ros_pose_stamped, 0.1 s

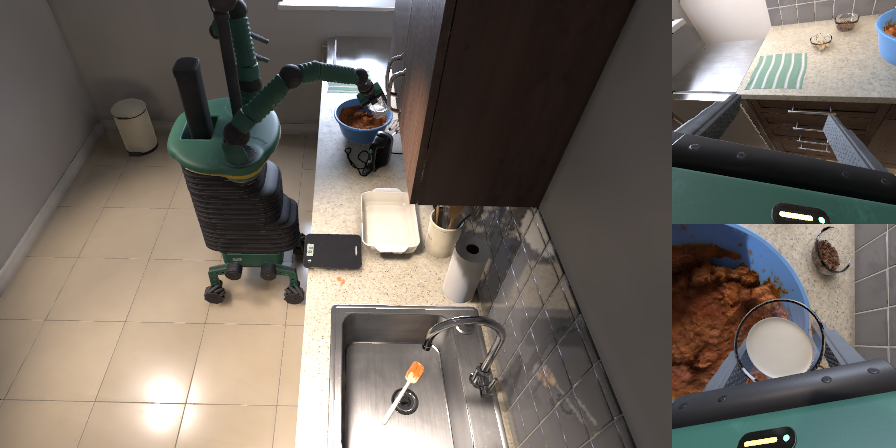R 658 156 1080, 38 41 -82, 84 21 50, 77. L 101 531 1169, 83 26 -49, 6 -93 -37, 110. Base. Camera 455 -1706 2264, 0 68 -73, 100 0 1
right_pose: {position: {x: 0.6578, y: 0.1565, z: 1.0805}, orientation: {x: 0.554, y: 0.778, z: 0.293, w: 0.038}}
right_gripper: {position: 0.0768}
left_pose: {position: {x: 0.1009, y: 0.5308, z: 1.1692}, orientation: {x: -0.862, y: 0.062, z: -0.468, w: 0.183}}
left_gripper: {position: 0.1100}
base: {forward: 0.0000, left: 0.0000, turn_left: 0.000}

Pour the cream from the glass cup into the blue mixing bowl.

right_pose: {position: {x: 0.6622, y: 0.1623, z: 1.0791}, orientation: {x: 0.491, y: 0.811, z: 0.306, w: 0.083}}
right_gripper: {position: 0.0669}
left_pose: {position: {x: 0.1006, y: 0.5306, z: 1.1694}, orientation: {x: -0.862, y: 0.062, z: -0.469, w: 0.183}}
base: {forward: -0.0001, left: 0.0000, turn_left: 0.000}
